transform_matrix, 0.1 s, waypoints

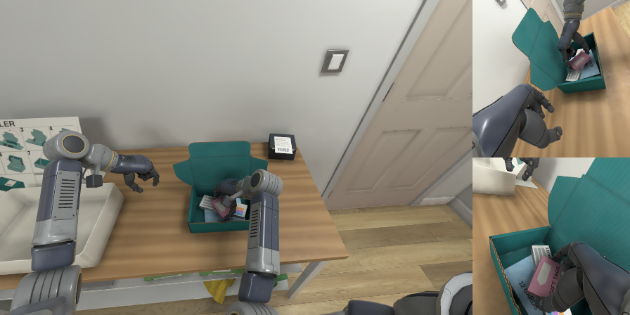R 498 -1 56, -7 20 -98, 84 54 5, 49, tips 15 3 124, 15 89 126, 6 45 63, -10 43 56, -22 42 51. L 529 238 154, 0 0 -100, -47 88 0, 17, tips 15 -24 124, 15 -69 125, 6 -43 75, -10 -40 66, -21 -39 59. Base. Camera 116 -7 653, 72 -7 -69, -10 -99 0
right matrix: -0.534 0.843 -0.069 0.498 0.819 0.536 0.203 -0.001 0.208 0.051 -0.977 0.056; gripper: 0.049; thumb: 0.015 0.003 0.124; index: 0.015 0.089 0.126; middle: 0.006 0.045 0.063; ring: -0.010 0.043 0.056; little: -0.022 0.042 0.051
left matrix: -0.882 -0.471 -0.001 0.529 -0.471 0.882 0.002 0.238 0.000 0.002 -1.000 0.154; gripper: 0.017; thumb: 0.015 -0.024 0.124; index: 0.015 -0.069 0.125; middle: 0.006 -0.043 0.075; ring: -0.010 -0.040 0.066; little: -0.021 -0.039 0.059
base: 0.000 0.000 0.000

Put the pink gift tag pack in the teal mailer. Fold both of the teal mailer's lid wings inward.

right matrix: -0.533 0.844 -0.068 0.499 0.821 0.535 0.202 -0.001 0.206 0.052 -0.977 0.053; gripper: 0.033; thumb: 0.015 0.008 0.124; index: 0.016 0.084 0.126; middle: 0.006 0.045 0.064; little: -0.021 0.041 0.051
left matrix: -0.882 -0.471 -0.002 0.529 -0.471 0.882 0.002 0.238 0.001 0.002 -1.000 0.153
